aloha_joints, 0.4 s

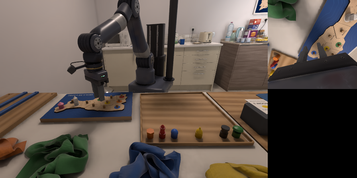R joints -1 38 72 0 70 17, 566 5 913, 0 -1 -100, -29 -96 1, 35. Torso joints 421. Base. Camera 944 394 1170, -80 -45 -40, -47 88 -4
[-0.010, 0.663, 1.261, -0.005, 1.219, 0.302, 0.32, 0.421, 0.000, 0.000, 0.000]

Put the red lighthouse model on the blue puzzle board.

[-0.212, 0.699, 1.202, -0.003, 1.241, 0.536, 0.32, 0.421, 0.000, 0.000, 0.000]
